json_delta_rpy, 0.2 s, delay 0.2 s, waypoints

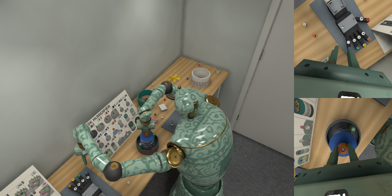R 383 132 141, 1 0 -100, -78 -62 -1, 29. L 519 502 165, -23 26 -94, 74 67 1, 28. Base. Camera -170 737 1251, 47 -54 -69, -79 -61 -6

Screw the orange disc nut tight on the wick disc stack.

{"right": {"position": {"x": -2.9, "y": 0.4, "z": -1.8}, "rotation": {"roll": 0.3, "pitch": 0.4, "yaw": -28.5}, "grip": 0.25}, "left": {"position": {"x": -0.4, "y": 0.2, "z": 0.5}, "rotation": {"roll": -0.1, "pitch": 0.1, "yaw": 0.1}}, "base": {"forward": 0.0, "left": 0.7, "turn_left": 0.0}}
